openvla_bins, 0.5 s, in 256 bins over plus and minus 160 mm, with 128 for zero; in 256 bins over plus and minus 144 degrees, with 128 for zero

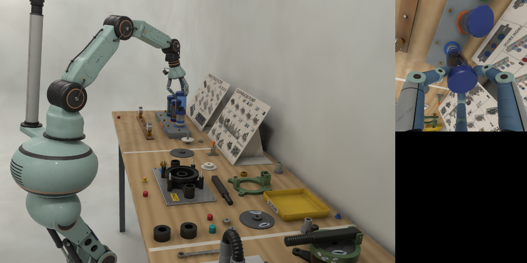R -90 -201 2036, 18 92 35, 94 -26 19, 52, tips 0 -32 146, 30 18 146, -30 18 146. Base. Camera 641, 5 -95 -30

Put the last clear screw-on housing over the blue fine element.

126 169 140 128 128 128 66 128 128 128 128 128 128 128 128 128 128 128 128
